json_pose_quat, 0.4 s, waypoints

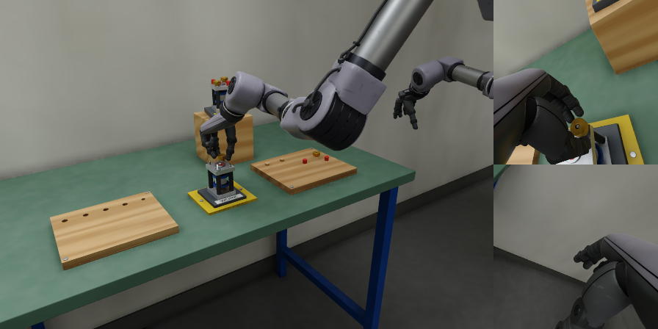R 612 -204 945, 4 -22 -97, 99 -12 7, 96, tips 15 -12 123, 26 105 124, 5 106 125, -16 106 122, -40 102 103. L 457 518 971, 0 -2 -100, -82 -57 1, 28, tips 15 -25 124, 22 -69 126, 5 -68 125, -11 -40 65, -27 -38 58. Base. Camera -517 721 1365, 88 -25 -40, -28 -96 -3
{"right": {"position": [0.612, -0.204, 0.945], "rotation": [0.097, 0.745, 0.657, -0.056], "gripper": 0.096, "thumb": [0.015, -0.012, 0.123], "index": [0.026, 0.105, 0.124], "middle": [0.005, 0.106, 0.125], "ring": [-0.016, 0.106, 0.122], "little": [-0.040, 0.102, 0.103]}, "left": {"position": [0.457, 0.518, 0.971], "rotation": [0.008, 0.885, -0.465, 0.003], "gripper": 0.028, "thumb": [0.015, -0.025, 0.124], "index": [0.022, -0.069, 0.126], "middle": [0.005, -0.068, 0.125], "ring": [-0.011, -0.040, 0.065], "little": [-0.027, -0.038, 0.058]}, "base": [0.000, 0.000, 0.000]}

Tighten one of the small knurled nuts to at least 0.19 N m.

{"left": {"position": [0.458, 0.521, 0.970], "rotation": [0.002, 1.000, -0.008, 0.001], "index": [0.022, -0.068, 0.126], "middle": [0.005, -0.069, 0.125], "ring": [-0.011, -0.040, 0.066], "little": [-0.027, -0.037, 0.059]}}
